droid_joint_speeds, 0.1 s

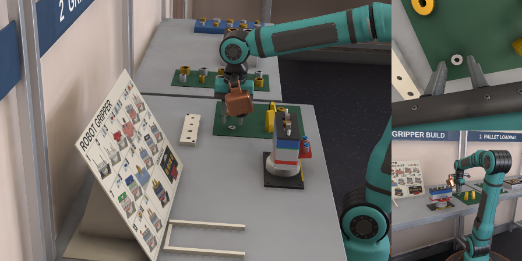R joints 21 -16 123 0 73 -101, 449 -151 29, 0 0 -100, -98 17 0, 36. Camera 729 1506 798, -9 -90 -43, -100 9 3

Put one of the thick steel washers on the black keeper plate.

[0.01, 0.02, 0.07, 0.00, -0.09, -0.01, 0.67]
